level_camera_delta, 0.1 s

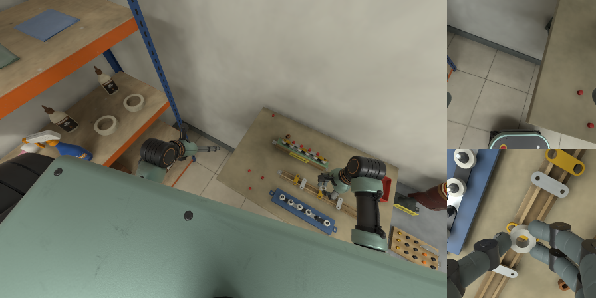R 428 707 178, 1 100 0, 5 0 100, 15, tips 0 -17 146, 12 14 147, -12 15 147. L -97 591 322, 34 78 52, 93 -20 -30, 126, tips 0 75 145, 12 -74 147, -12 -74 147. Base. Camera 1687, 0 89 46, 100 0 0

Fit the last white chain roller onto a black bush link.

R501512460500519500486t500507498i500495498m500494498 L500500500 B500500500
